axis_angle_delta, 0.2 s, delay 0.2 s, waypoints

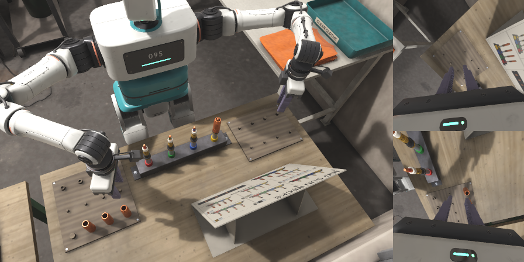R 477 -239 166, 0 0 -100, 93 -37 0, 40. L 380 395 168, 0 0 -100, 87 -48 0, 29. Base. Camera 831 -149 991, -47 22 -85, 37 93 3

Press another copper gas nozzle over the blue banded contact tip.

right position: 2.9 -9.2 -1.9; rotation: -0.02 0.00 1.00 14.9
left position: 0.0 0.0 0.0; rotation: -0.10 0.08 -0.99 0.2
base: 0.0 0.0 0.0
